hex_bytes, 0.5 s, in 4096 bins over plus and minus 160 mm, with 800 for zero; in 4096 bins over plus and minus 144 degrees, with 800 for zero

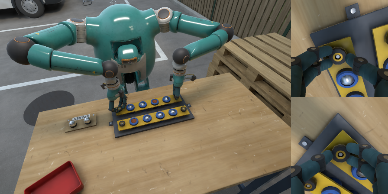R -166 589 530, 0 100 0, 51 0 86, 20, tips 0 -19 144, 12 18 146, -12 18 146. L 134 588 605, 0 100 0, -13 0 -99, 19, tips 0 17 144, 12 -19 146, -12 -18 146. Base. Camera 1493, -4 70 71, 100 5 0

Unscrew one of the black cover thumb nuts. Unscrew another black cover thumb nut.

7E78087FC8007FD46AF6980080080080080080080080080081D7EA7FD7FF7FB46DF6F800800800800800800800800800800800800
